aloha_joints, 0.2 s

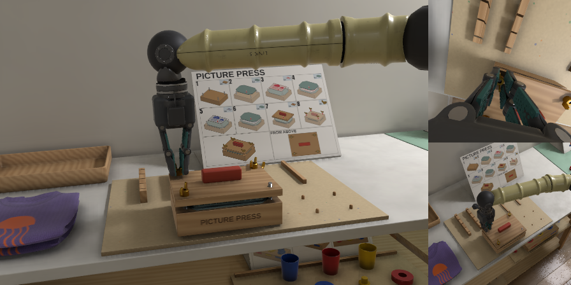R joints 90 7 89 75 90 89 71, 803 186 111, 0 -1 -100, -5 -100 1, 13. Torso joints 586. Base. Camera -13 318 376, 93 -25 -26, -26 -96 -4
[1.572, 0.115, 1.545, 1.304, 1.578, 1.553, 1.243, 0.12, 0.586, 0.000, 0.000, 0.000]

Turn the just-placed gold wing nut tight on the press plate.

[1.573, 0.115, 1.543, 1.302, 1.583, 1.551, 1.686, 0.09, 0.586, 0.000, 0.000, 0.000]
